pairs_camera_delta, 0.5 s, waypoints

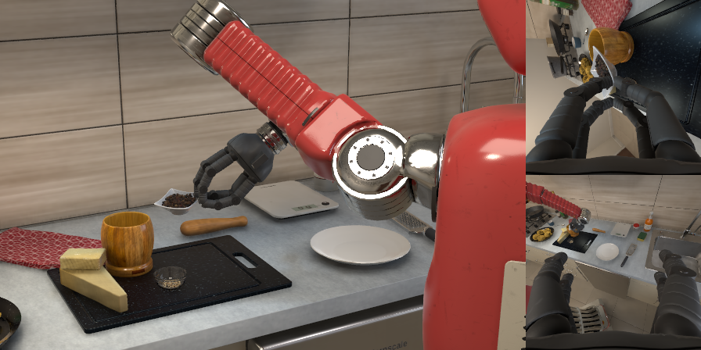R 582 -232 1265, -68 29 67, 65 -18 74, 126, tips 18 -74 147, 18 74 147, -18 74 147, -18 -74 147. L -108 40 1487, -75 65 -4, 59 70 40, 0, tips 18 6 146, 18 -6 147, -18 -5 146, -18 5 146. Camera 635, 0 -95 -30

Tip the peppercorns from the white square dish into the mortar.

R: position x=+0 y=+0 z=+0 | L: position x=-40 y=-7 z=+16 rotation rx=+0.2 ry=-0.2 rz=+0.7 thumb thumb_x=+0 thumb_y=-23 thumb_z=-14 index index_x=+0 index_y=+36 index_z=-25 middle middle_x=+0 middle_y=+35 middle_z=-24 ring ring_x=+0 ring_y=-35 ring_z=-24
